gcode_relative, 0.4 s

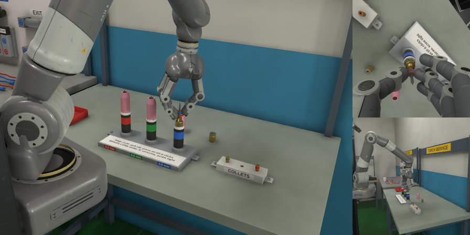R 513 14 158, -5 5 -100, -80 60 7, 8, tips 0 -17 176, 30 23 178, 0 15 179, -30 23 178. Camera -243 -601 570, 70 58 -41, 65 -76 3

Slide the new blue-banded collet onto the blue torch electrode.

G91 G1 X-0.5 Y0.0 Z-7.9 A0.0 B0.0 C0.0 S0.0
